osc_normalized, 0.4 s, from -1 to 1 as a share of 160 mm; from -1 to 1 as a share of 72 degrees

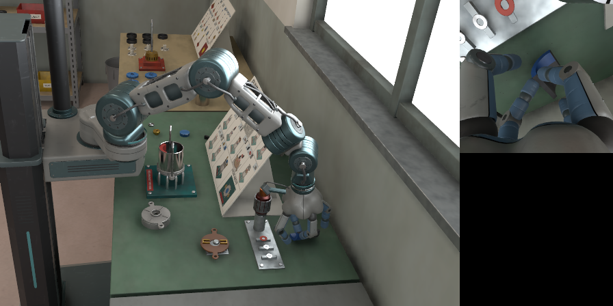R 554 -362 44, 17 7 -98, 96 21 18, 96, tips 0 -43 157, 15 0 157, 0 72 158, -7 0 154. Base. Camera 31 -1373 919, 25 83 -50, 97 -24 8

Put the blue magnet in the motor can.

[-0.021, -0.016, -0.011, 0.012, 0.002, 0.000, -0.19, 0.000, 0.000, 0.000, 0.000, 0.000, 0.000, 0.000, 0.000, 0.000, 0.000, 0.000, 0.000, 0.000, 0.000, 0.000]
